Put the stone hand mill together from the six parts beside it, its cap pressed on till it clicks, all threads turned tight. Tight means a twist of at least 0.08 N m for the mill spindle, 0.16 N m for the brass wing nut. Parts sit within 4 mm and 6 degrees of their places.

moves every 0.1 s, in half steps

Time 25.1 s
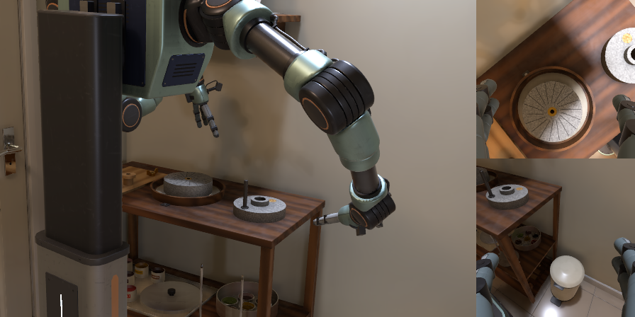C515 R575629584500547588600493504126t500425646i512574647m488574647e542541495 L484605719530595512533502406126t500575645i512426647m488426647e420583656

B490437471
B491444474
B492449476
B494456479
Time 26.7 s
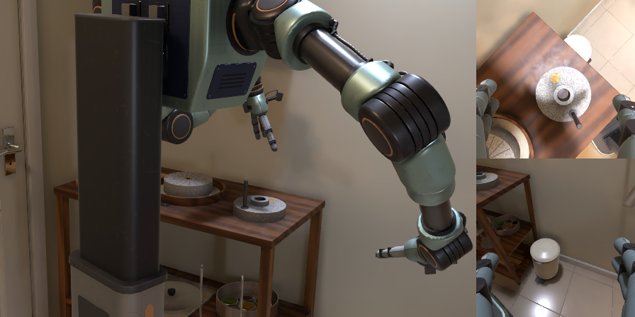C515 R600629542510547588599493492126t500425646i512574647m488574647e558540454 L525604686531595509522502402126t500575645i512426647m488426647e458583629

hold
L476502507502490501500t500494500i500506500m500506500
L452504513503480504500t500488500i500512500m500512500
L426508519503472506500t500488500i500512500m500512500
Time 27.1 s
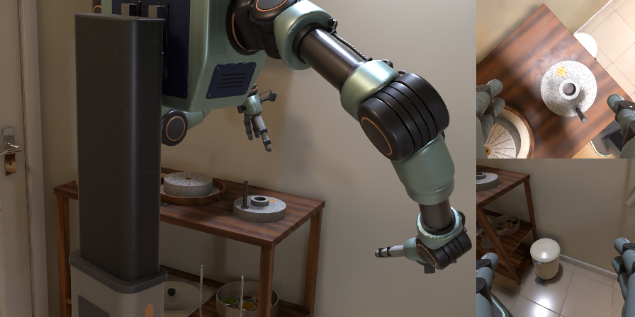C515 R600629543510547588599493492126t500425646i512574647m488574647e559540454 L518606689528595513532503405114t500566646i512435647m488435647e454584629

L410510524505464507500t500490500i500511500m500511500
L403512527507460508500t500493500i500511500m500511500
L400512530507460508500t500495500i500511500m500511500
L399512532507460508500t500495500i500511500m500511500
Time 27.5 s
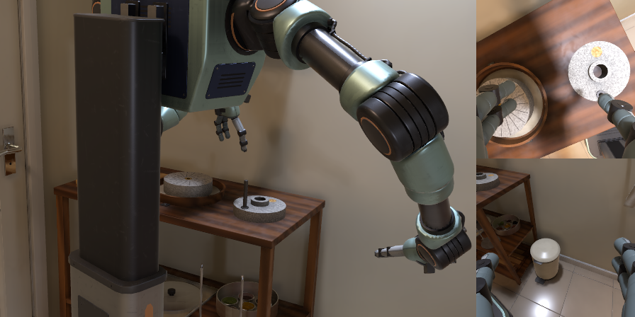C515 R600629542510547588599493492126t500425646i512574647m488574647e558540454 L497608695517595524558510419092t500557646i512448647m488448647e438587630

L400514530506458510500t500494500i500511500m500511500
R498498499 L402514529504458509500t500492500i500511500m500511500
L401512531504458509500t500491500i500511500m500511500
L401512531507460508500t500491500i500512500m500512500
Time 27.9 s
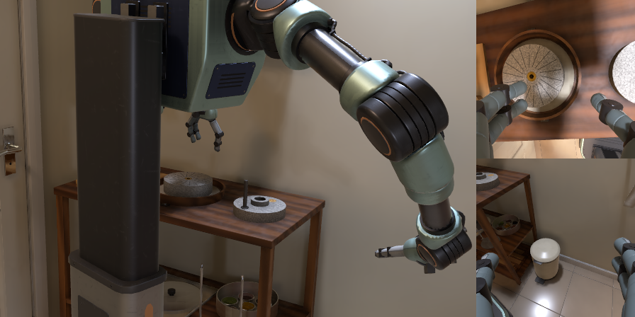C515 R600629542510547588599493492126t500425646i512574647m488574647e558540454 L475612702501595531579518442069t500548646i512461647m488461647e420584635

L401514531507460508500t500491500i500512500m500512500
L402512529506460510500t500492500i500512500m500512500
L400512530506458510500t500491500i500511500m500511500
L402514529507458508500t500489500i500506500m500506500
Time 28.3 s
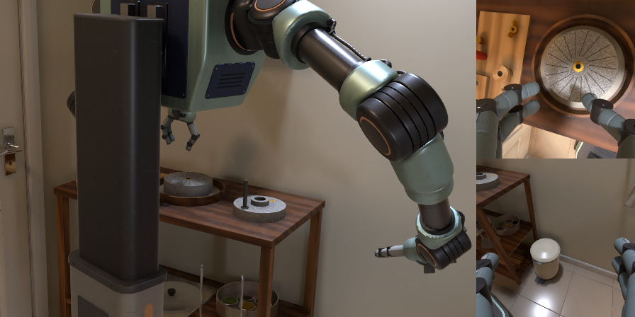C515 R600629542510547588599493492126t500425646i512574647m488574647e558541454 L454615709485593534592526469045t500537646i512475647m488475647e405577639

L402514529507460508500t500488500i500504500m500504500
L400512530506460510500t500487500
L401512531505458507500t500494498i500506498m500506498
L401514531505458507500t500496500i500501500m500501500
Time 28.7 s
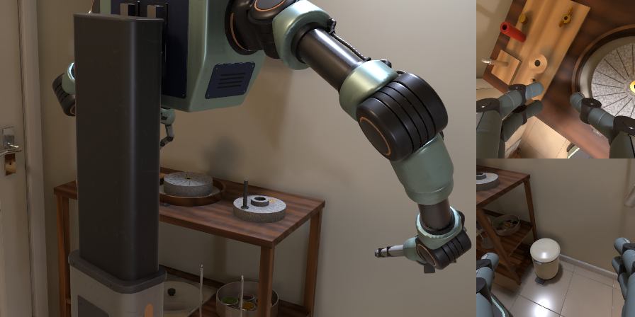C515 R600629543510547588599493492126t500425646i512574647m488574647e558541454 L432618716469590530595532500028t500525645i512480646m488480646e394569643

L401514533506458510500t500498500
L401514531506458510500
L401512531507460508500i500499500m500499500
L404510530507462508500
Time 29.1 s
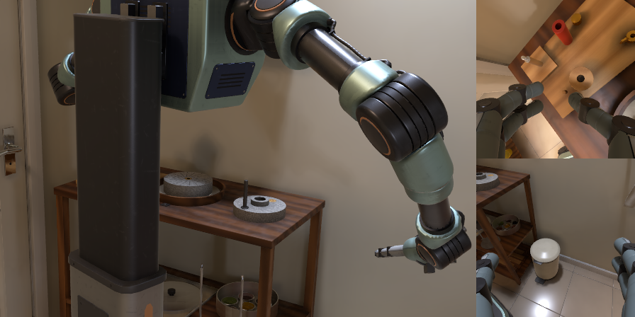C515 R600629543510547588599493492126t500425646i512574647m488574647e558541454 L410621723455587522588538530028t500523646i512478647m488478647e390563646

L413510526507464508500
L432508520505472507500
L457504513503482504500
L477502506501490503500
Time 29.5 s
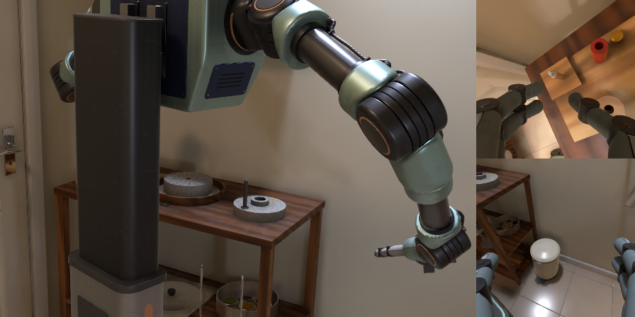C515 R600629543510547588599492492126t500425646i512574647m488574647e558541454 L397623727448584515579540547028t500523646i512478647m488478647e391561649

hold
hold
hold
hold
hold
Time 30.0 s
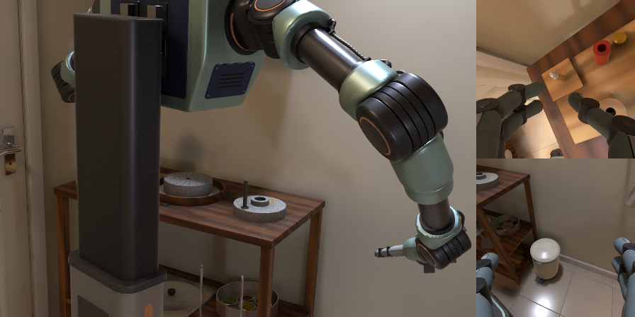C515 R600629543510547588599492492126t500425646i512574647m488574647e558541454 L397623727447584515578540548028t500523646i512478647m488478647e391561649

L497498496
hold
hold
hold
L489492503494500481500
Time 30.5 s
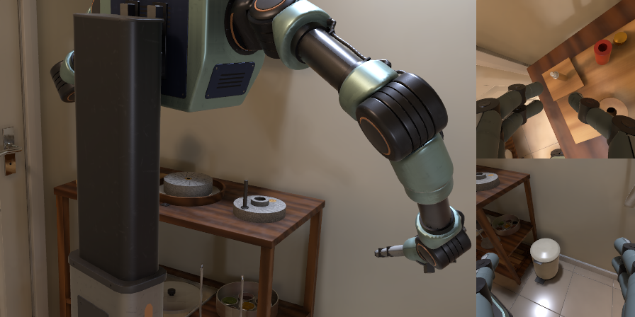C515 R600629543510547588599492492126t500425646i512574647m488574647e558541454 L397623727447584515578541547028t500523646i512478647m488478647e391561649

L476490507489500462500
L464506512486500454500
L460528515485500451500
L459536517486500449500
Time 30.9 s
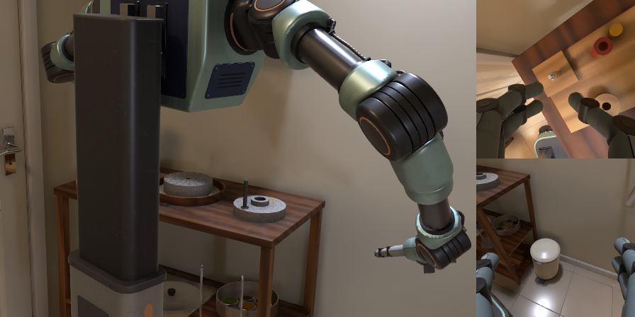C515 R600629542510547588599492492126t500425646i512574647m488574647e558541454 L391626729476597506588519544028t500523646i512478647m488478647e383549652

L467544514491500459500
L476556510494500474500
L488562505497500485500
L496554500499500493500
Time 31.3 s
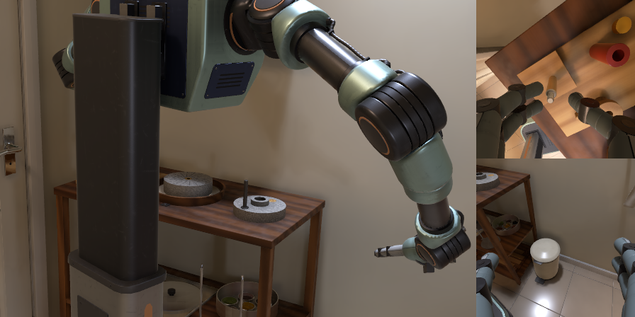C515 R599629543510547588599492492126t500425646i512574647m488574647e558541454 L386636732498600500590501544028t500523646i512478647m488478647e392553657

L497540496
L497528496
L496518498
L496510498
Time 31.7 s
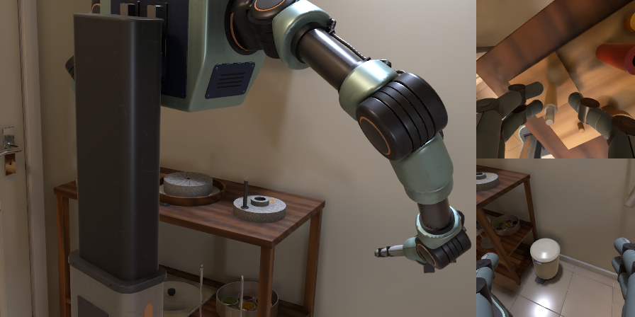C515 R600629543510547588599492492126t500425646i512574647m488574647e558540454 L386644732500600500590500544028t500523646i512478647m488478647e399555659

L499502497500500500500
hold
hold
L498498499
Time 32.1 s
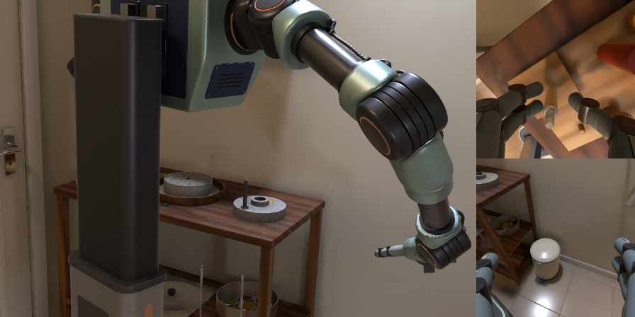C515 R600629543510547588599492492126t500425646i512574647m488574647e558541454 L386645732500600500590500544028t500523646i512478647m488478647e400555659

Lt500499500i500501500m500501500
Lt500494500i500505500m500505500
hold
Lt500494500i500505500m500505500
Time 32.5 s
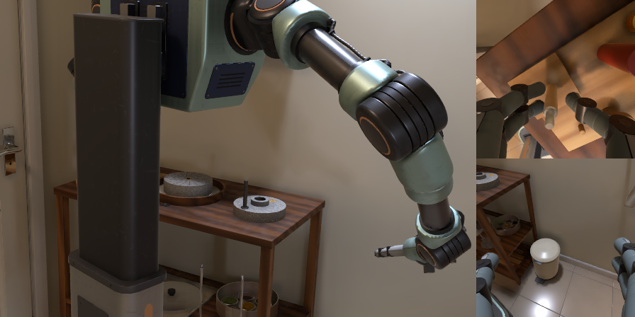C515 R600629543510547588599492492126t500425646i512574647m488574647e558541454 L386645732500600500590500544020t500519646i512481647m488481647e400555660

Lt500494500i500505500m500505500
Lt500494500i500505500m500505500
Lt500494500i500505500m500505500
Lt500494500i500505500m500505500
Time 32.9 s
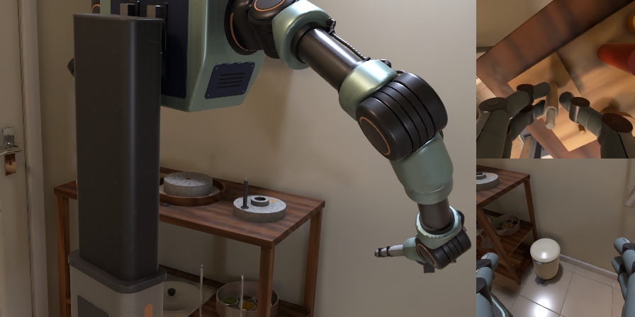C515 R600629543510547588599492492126t500425646i512574647m488574647e558541454 L386645732500600500590500544010t500513646i512486647m488486647e400555660

Lt500494500i500505500m500505500
Lt500500499i500503500m500501500
Lt500495497i500504498m500505498
Lt500490495i500507497m500509496
